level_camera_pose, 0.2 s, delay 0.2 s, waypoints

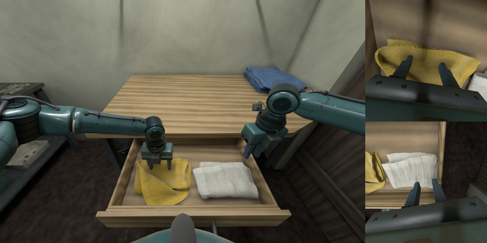R 231 369 296, -5 100 0, 98 5 19, 29. L -92 495 332, 0 100 0, 100 0 -2, 64. Base. Head 0 38. Camera 1182, 0 62 79, 100 0 0
R558592324495600500598505519029 L477624333500600500600500498064 B500500500 E500500

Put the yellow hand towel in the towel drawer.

L477619333499600499600501499064 E500495
